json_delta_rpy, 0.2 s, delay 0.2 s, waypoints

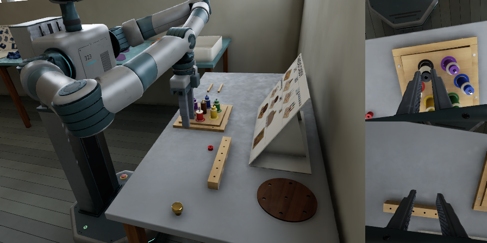R 549 -149 164, 0 0 -100, 0 100 0, 42. L 460 122 96, 0 0 -100, 0 100 0, 19. Base. Camera 810 -837 583, -33 80 -50, 94 33 -10

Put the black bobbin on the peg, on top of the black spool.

{"right": {"position": {"x": -1.0, "y": 0.6, "z": 0.1}, "rotation": {"roll": -0.2, "pitch": -0.4, "yaw": -0.1}}, "left": {"position": {"x": 0.0, "y": -0.6, "z": -12.0}, "rotation": {"roll": -0.3, "pitch": 0.1, "yaw": 0.0}, "grip": 0.11}, "base": {"forward": -0.4, "left": -0.3, "turn_left": 0.0}}
